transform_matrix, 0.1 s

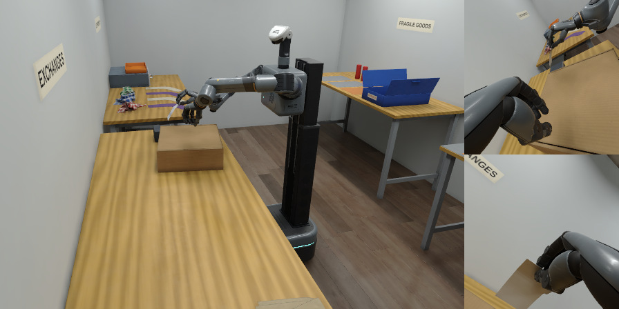R 620 -211 264, 83 -4 -56, 56 -4 83, 0, tips 17 43 122, 24 53 124, 6 53 124, -12 46 119. L 604 174 269, 7 -17 -98, -42 89 -19, 14, tips 17 -31 123, 25 -61 124, 6 -62 124, -14 -63 121. Base. Camera 899 1868 860, -26 -87 -41, -96 28 1
right matrix: 0.052 0.562 0.826 0.620 0.999 -0.039 -0.037 -0.211 0.012 0.826 -0.563 0.264; gripper: 0.000; thumb: 0.017 0.043 0.122; index: 0.024 0.053 0.124; middle: 0.006 0.053 0.124; ring: -0.012 0.046 0.119
left matrix: -0.904 -0.420 0.074 0.604 -0.427 0.887 -0.174 0.174 0.008 -0.189 -0.982 0.269; gripper: 0.014; thumb: 0.017 -0.031 0.123; index: 0.025 -0.061 0.124; middle: 0.006 -0.062 0.124; ring: -0.014 -0.063 0.121
base: 0.000 0.000 0.000

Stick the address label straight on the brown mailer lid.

right matrix: 0.061 0.538 0.840 0.614 0.998 -0.043 -0.045 -0.179 0.012 0.842 -0.540 0.262; thumb: 0.022 0.066 0.110; index: 0.023 0.036 0.116; middle: 0.006 0.041 0.116; ring: -0.012 0.046 0.118
left matrix: -0.941 -0.334 0.056 0.611 -0.338 0.927 -0.161 0.168 0.002 -0.171 -0.985 0.260; gripper: 0.004; thumb: 0.018 -0.042 0.120; index: 0.025 -0.056 0.122; middle: 0.006 -0.059 0.123
